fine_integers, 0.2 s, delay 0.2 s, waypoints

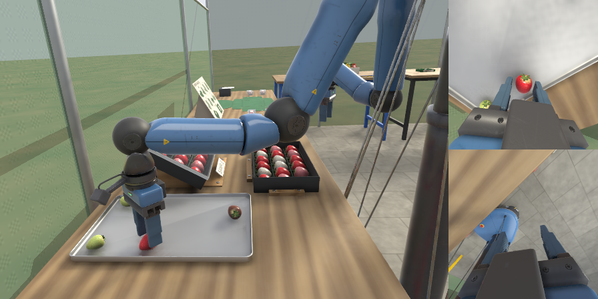R 308 -383 90, 0 0 -100, 1 -100 0, 71. L 407 577 37, 0 0 -100, -96 29 0, 45. Base. Camera -52 935 421, 54 -77 -34, -83 -55 -5
30807,-38306,9046,31401,81,-75,7052,40697,57689,3713,18752,-25151,26,4525,0,0,0

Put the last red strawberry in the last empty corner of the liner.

30804,-38306,9047,31407,292,-52,7052,40636,57666,2867,18835,-25163,-12,3125,-7,-27,2
